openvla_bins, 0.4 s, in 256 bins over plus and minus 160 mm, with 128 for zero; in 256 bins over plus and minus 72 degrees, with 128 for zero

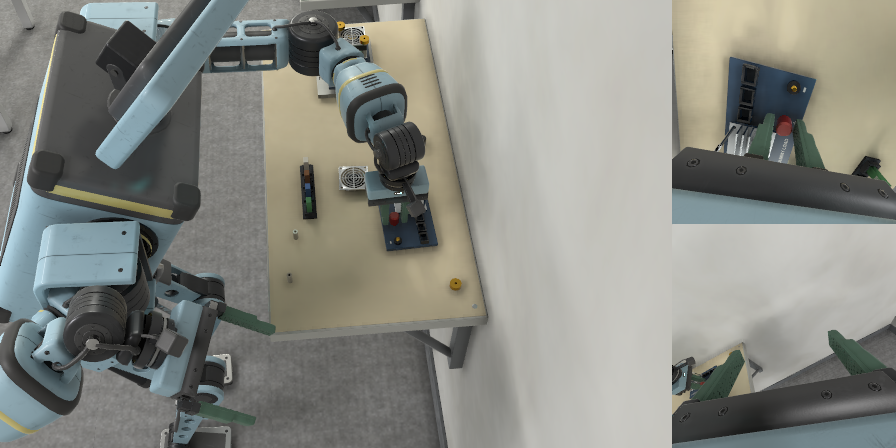R -104 190 1006, 87 35 35, -17 88 -45, 110. L 113 -15 1522, 2 57 82, -99 12 -6, 26. Base. Camera 1272, -3 -57 -82

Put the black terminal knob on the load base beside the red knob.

128 128 128 128 128 128 255 128 126 125 128 128 128 60 128 128 128
